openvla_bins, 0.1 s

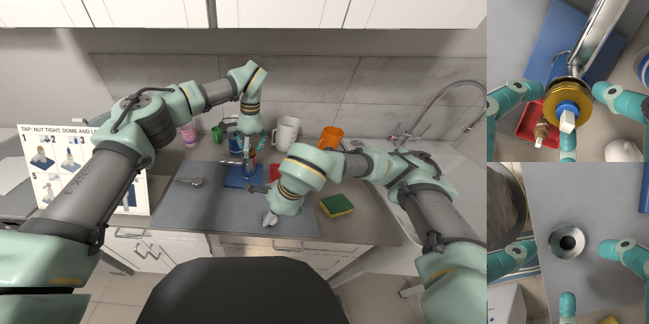R 93 147 484, -8 58 81, 64 -59 49, 67, tips 0 -42 146, 36 20 147, -36 20 147. L 21 -46 598, 0 74 67, -76 -44 48, 54, tips 0 35 146, 30 -17 147, -30 -17 146. Base. Head -1 42. Camera 530, 0 -74 -68

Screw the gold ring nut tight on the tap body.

128 128 128 128 128 128 121 128 128 128 128 128 128 128 128 128 128 128 128 128 99 102 86 128 125 128 125 130 128 130 130 128 128 128 128 128 128
